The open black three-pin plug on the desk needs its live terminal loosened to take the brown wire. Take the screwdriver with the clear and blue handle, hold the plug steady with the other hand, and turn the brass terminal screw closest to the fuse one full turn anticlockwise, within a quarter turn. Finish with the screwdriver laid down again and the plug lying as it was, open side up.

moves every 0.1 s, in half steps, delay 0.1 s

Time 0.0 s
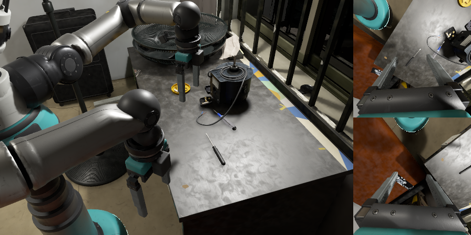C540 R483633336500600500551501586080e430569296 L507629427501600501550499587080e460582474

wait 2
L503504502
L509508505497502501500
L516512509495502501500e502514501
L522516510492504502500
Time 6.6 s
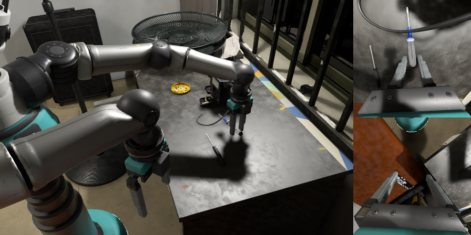C540 R483633336500600500551501586080e430570296 L548681436500600500588500548029e484606447

hold
L497502510
L492502518
L486502531
L482502536
L485502530
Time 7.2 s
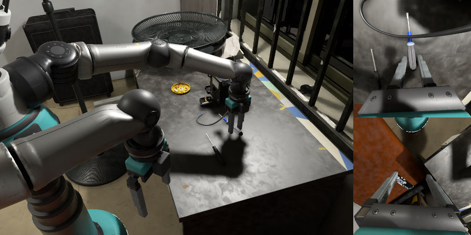C540 R483633336500600500551501586080e430570296 L547681439500600500588500548029e482606450

L487502523
L493502512
L497502505
hold
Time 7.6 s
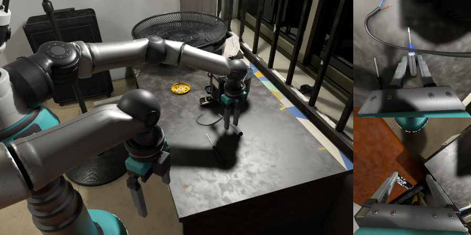C540 R483633336500600500551501586080e430570296 L544681444500600500588500548029e480605454

hold
L499502502500500500471
hold
hold
hold
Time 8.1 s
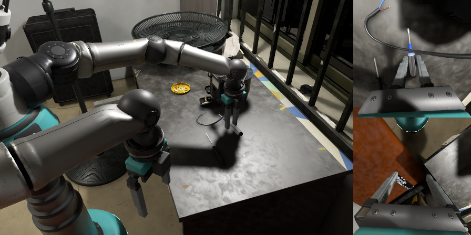C540 R483633336500600500551501586080e430570296 L545681444501600500588499548019e480605454

hold
hold
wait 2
R506502510505500499476 L503500490e510494490
R512506523512498495500 L508498482
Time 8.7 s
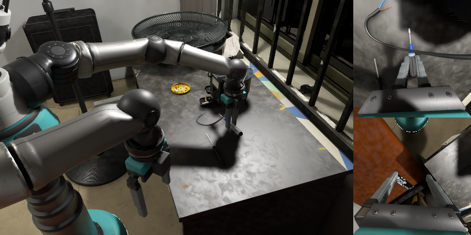C540 R483633337500600500551500586080e430570296 L544681444501600500588499548016e480605454

R520512541524496491500 L521496459
R527516557533494487500 L529492445
R529516565536494486500 L527480437
R533516567537494484500 L516468440497504501500
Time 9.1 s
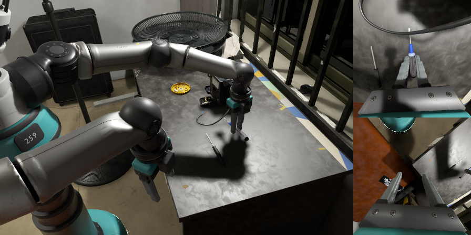C540 R488636346507598519547480586056e431575294 L549679435500600500588500548016e483605448

R532514569537494484500 L487458446489518503500
R531514566536494482500e505542496 L458452448481532505500
R530512568536494482500 L432454454474544506500
R531512566536494482500 L417458452467552504500
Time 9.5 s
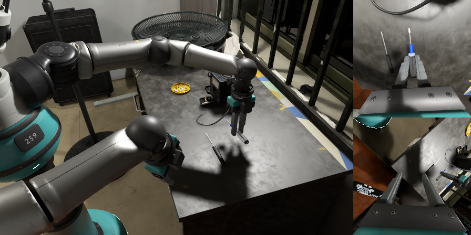C540 R495639361517588544539453579056e432584293 L544671423497600491594506532016e484603448

R531512566536494482500 L412462452462556501500
R531512566536496482500 L412462452461556500500
R532512565536496482500 L412462452460554498500
R531512562536496482500 L419462453462548494500
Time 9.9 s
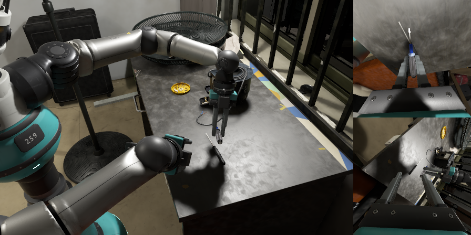C540 R502642375525570567528429564056e433597294 L526662412489594468599509490016e475600462

R527512562531496483500 L435470465469538494500
R525514556524498486500 L457480478479526497500
R523520552514500492500 L481492489489512498500
R519524548506500497500 L495498497496504500500
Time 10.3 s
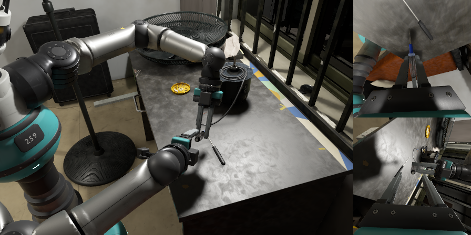C540 R508645388530552580518414548056e434612300 L514657406483587454594501466016e469597469

R514524543
R515526539 L500500500
R513520530
R507512520
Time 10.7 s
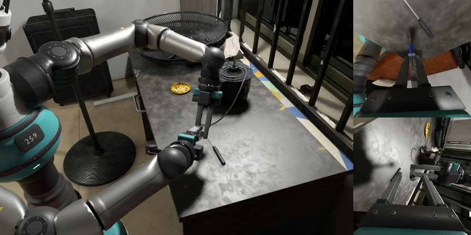C540 R511651397530550581517414547056e438617309 L514657405482587453594500465016e468597469

R502506508
hold
R500500500
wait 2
R500502504500502500474
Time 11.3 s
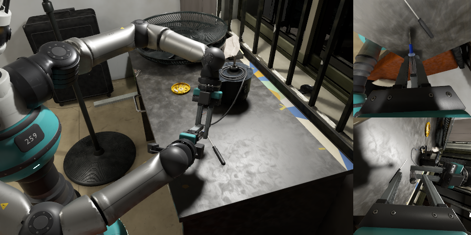C540 R512652399530550581518414547056e438617312 L514657405482587453594500465016e468597469

R499504509
R500504512501502498500
R501504510
hold
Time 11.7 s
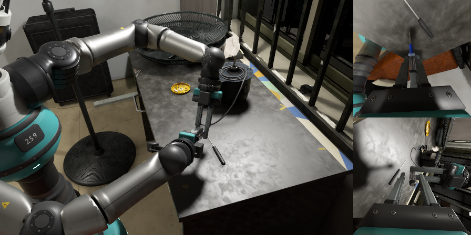C540 R512652401532550581518413547033e439618313 L514657405482587453594500465016e468597469

hold
hold
R500500500500500500470
hold
hold
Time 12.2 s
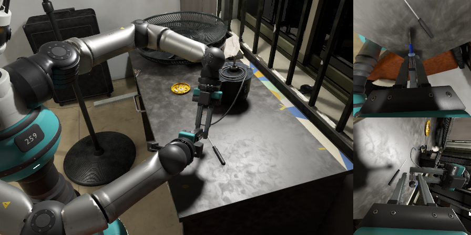C540 R512653401532550581518413547025e439618313 L514657405482587453594500465016e468597469

hold
hold
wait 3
L500500500500500500517
hold
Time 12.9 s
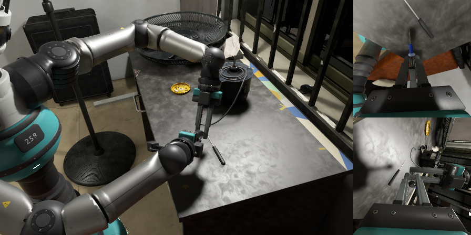C540 R512653401532550581518413547017e439618313 L514657405482587453594500465016e468597469

hold
hold
hold
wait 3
L501492505500500500540
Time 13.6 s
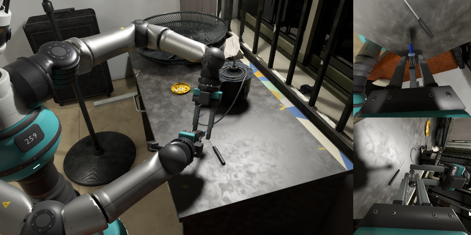C540 R512653401532550581518413547016e439618313 L514657405482587453594500465033e468597469

L505480512500500500540
L508468523500500496540
L508464535500504488500
R500500500499502502500 L501480554503512467500
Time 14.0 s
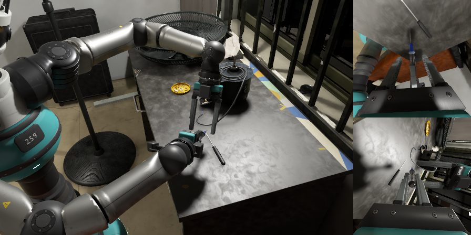C540 R512653401532550581518413547016e439618313 L515652409484587454593498465062e467596470

R498498496498506508500 L494506570504522445500
R493492489495516520500 L489526584511528428500e391450562
R490488478490526533500 L488534592518532420500
R486484471489536542500 L487534594525534417500
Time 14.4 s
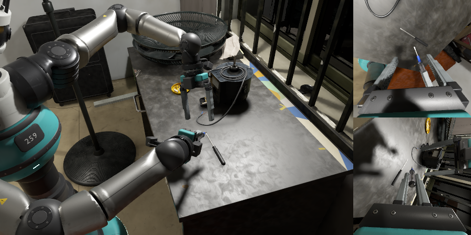C540 R511652400533555577531417547016e439614312 L514654425516590460577464448079e451588480

R485482470489542547500e511404488 L488532592532532421500
R485484473490540541500 L492522578532524436500
R489488480491534532500 L494514566529518450500
R489490480493532528500 L497510561529516454500
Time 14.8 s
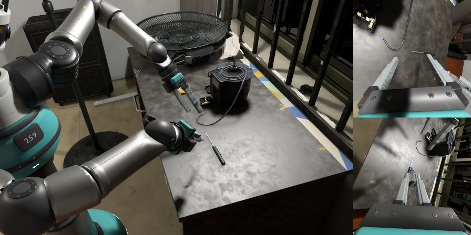C540 R508648394534571562565435539016e442596309 L511660443553580473539448424079e429578486

R489488480491534527500 L498510563533516454500
R489486480491536527500 L500508569539514453500
R490486478492536526500 L500508572541512452500
R489490482493528519500 L499508555534508464500
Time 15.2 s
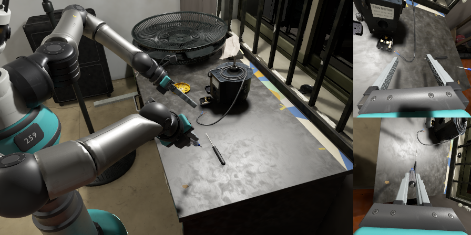C540 R506645389533581548585452523016e442584311 L510662457575564484514460409079e413588487

R493494489496518511500 L497508533523504481500
R498496492498514508500 L498504524516500488500
R498496492497512505500 L499502522513500489500
R497496494497512505500 L499502522513502489500
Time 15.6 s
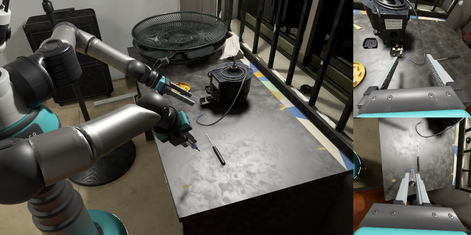C540 R505644386532585541591460512016e442578313 L509663464584554491506474404079e401601485

R499496495497512505500 L500504521513502489500
R497496494499510506500 L499502522512500486500
R497496494498510508500 L497502521511500488500e479526488
R497494494496512507500 L499502522513500489500e490512494
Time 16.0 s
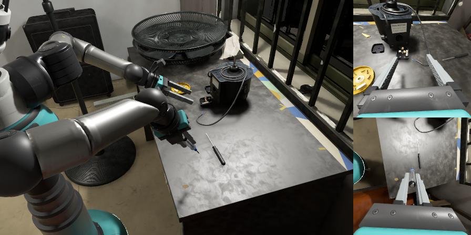C540 R504643385532588536593464505016e441576314 L509664469588546495503483401079e396608482

R496494495497512505500 L500502521513500489500e497502498
R494494490496518507500 L501506522512500486500e499508497
R492492482493528512500 L507518527514502487500e505522496
R490488478491536516500 L514526531514502487500e508534493
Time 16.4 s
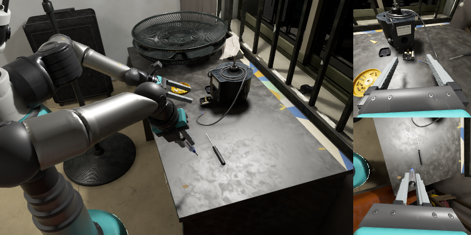C540 R503642383531590530595469494016e441573315 L509666473592539499502493400079e395610481

R488484477489544515500 L517528526513500489500e516532496
R485480470487554515500 L520528514e525524501
R482478467484562516500 L520522505e526514503
R482478467483564513500 L511512502e514502504
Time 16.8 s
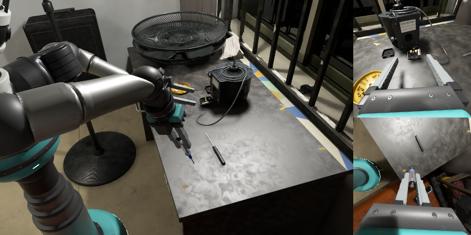C540 R500638377528595511590478462016e440565321 L512672478594534501501500400079e398617480

R485480470486554508500 Le506500501
R488486477490538506500
R495492485494524503500
R498496496
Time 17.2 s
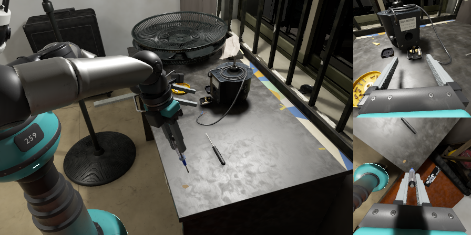C540 R497634371523597493573478435016e438558328 L513673478594534501501500400079e400617480

hold
hold
hold
hold
Le506490506
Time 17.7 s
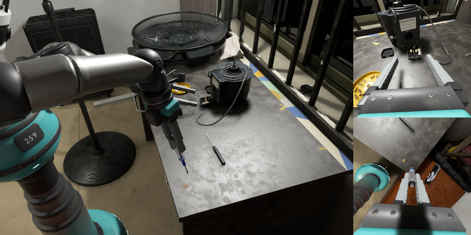C540 R497634371522597492571478434016e438558330 L513673478594534501501500400079e400617480

Le521470516
Le535454523
L501502498e544450523
L501502498e550446522
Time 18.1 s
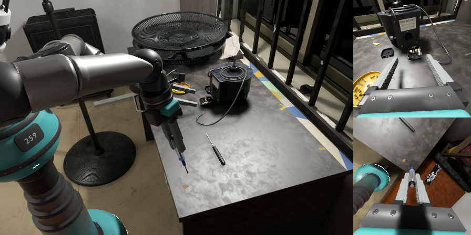C540 R497634371522597492572478434016e438558330 L513673478594534501501500400079e404612483

Le559448518
L499500497e559448513
L498502499e558456508
Re498494503 Le561460503
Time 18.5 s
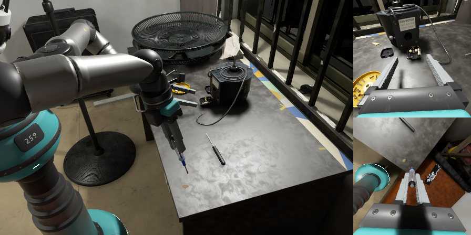C540 R497634371522597492572478434016e438558330 L513673478594534501501501400079e415600487

L500502500e564460500
L501502498e564468497
Re499498502 L501502498499500502500e558472492
L500502500e554474490
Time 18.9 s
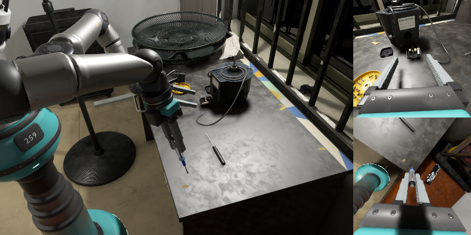C540 R497634371522597492572478434016e438557330 L513673478594534501501501400079e429592487

Le548482489
Le544486488
L498502499e539490488
Le538492487
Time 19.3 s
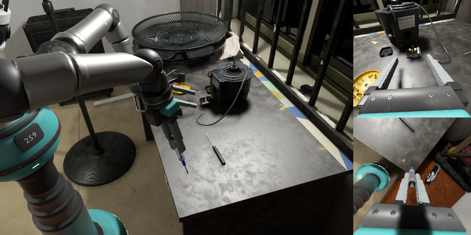C540 R497634371522597492572478434016e438557330 L513673478594535501501501400079e439588485

Le536494486
L498502499498500499500e533496487
hold
hold
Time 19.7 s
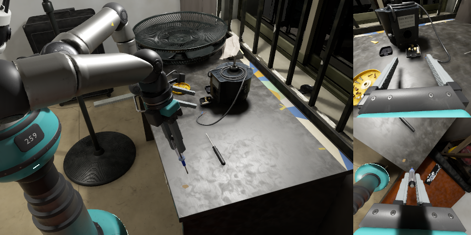C540 R497634371522597492572478434016e438557330 L513673478594534501501500400079e447586482

hold
L507502500
L517506498
L532512497500502500500
L539514497
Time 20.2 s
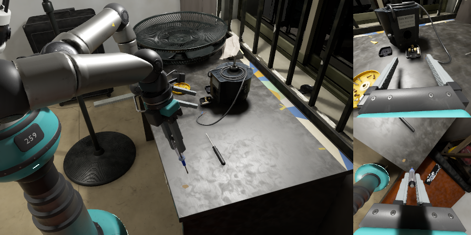C540 R497634371522597492572478434016e438557330 L515674478594534501501500400079e448587482

L539514497
L534512497
L529510498
L523508500500502500500
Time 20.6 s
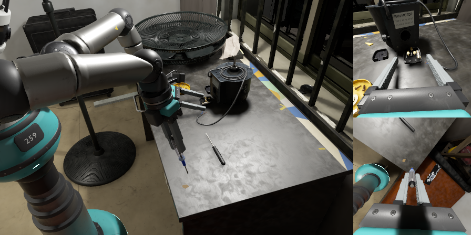C540 R497634371522597492572478434016e438557330 L523677477594534500500500400079e451591480

L516506500
L510504499
L504502500
hold
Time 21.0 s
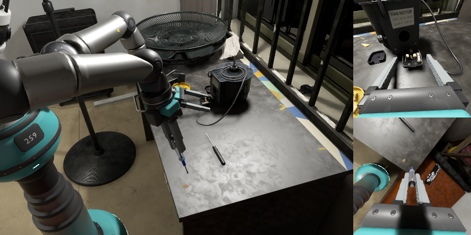C540 R497634371522597492572478434016e438557330 L527678477594534499499500400079e453593480

hold
hold
L500500500500500500494
hold
hold
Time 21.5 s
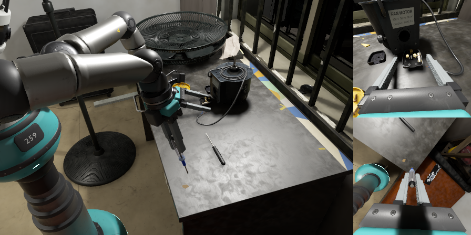C540 R497634371522597492572478434016e438557330 L527678477594534499499500400074e453593480

L500500500500500500494
hold
L500500500500500500494
hold
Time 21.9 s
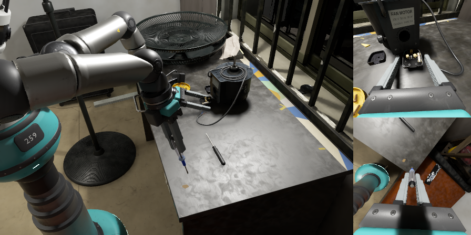C540 R497634371522597492572478434016e438557330 L527678477594534499499500400063e453593480

L500500500500500500494
hold
L500500500500500500494
hold
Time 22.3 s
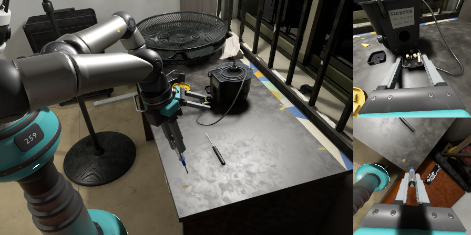C540 R497634371522597492572478434016e438557330 L527678477594534499499500400051e453593480

L500500500500500500494
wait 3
L500500500500500500494
hold
hold
L500494500
L499486497
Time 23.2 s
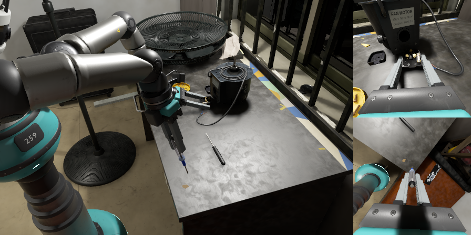C540 R497634371522597492572478434016e438557330 L527678477594534499499500400048e453593480

L497474485
L496466467500502500500
L491464444500504500500
L487470423500508500500
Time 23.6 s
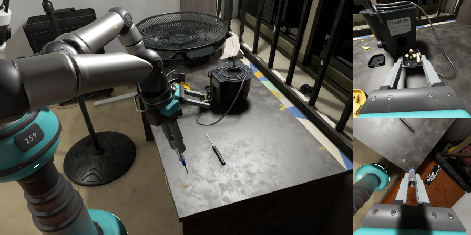C540 R497634371522597492572478434016e438557330 L526673474594534499499500400048e450589481

L483482405500510500500
L482494395500510500500
L481500390500510500500
L479500389500512500500
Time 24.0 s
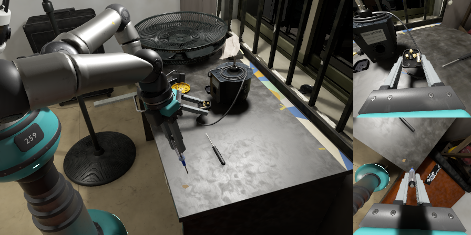C540 R497634371522597492572478434016e438557330 L523669454594534493493500400048e450588481

L479500389500512500500
L481500390500510500500
L481500390500510500500
L479498389500512500500
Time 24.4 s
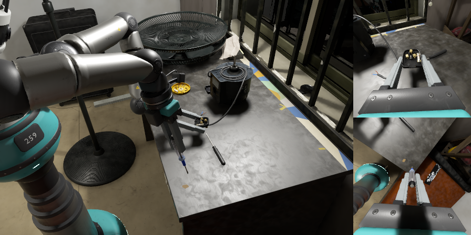C540 R497634371522597492572478434016e438557330 L519669430593535486485500401048e456595478

L479498389500512500500
L482500388498512499500
L481500390500512500500e547554446
L481500390500512500500
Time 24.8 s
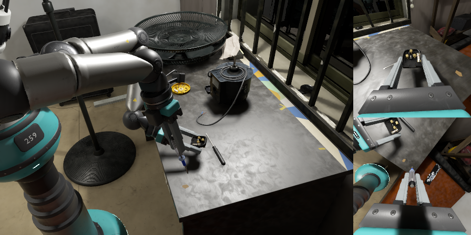C540 R497634371522597492572478434016e438557330 L515669406591534478476500403048e464606471

L480500391500510500500
L479502396500510500500
L483510409500508500500
L486518428
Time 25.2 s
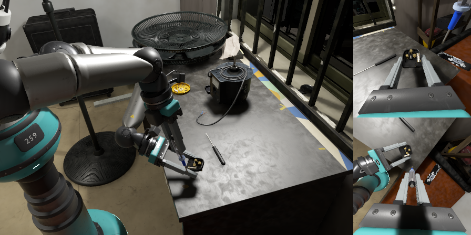C540 R497634371522597492572478434016e438557330 L511670383589534471469501405048e474618457

R501508498 L489526447499502502500
R504516498 L494530462e509526457
R505518499 L496528479
R504518500 L497522489
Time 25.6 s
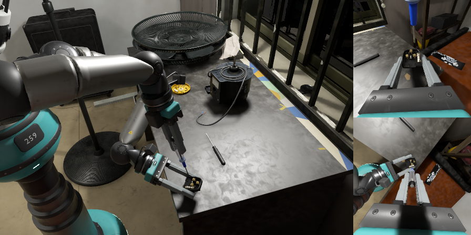C540 R497635371522597492572478434016e438558330 L508675370589534469467500406048e477626445

R503518499 L498514496
R504516498 L500508500
R503510499
L499502502
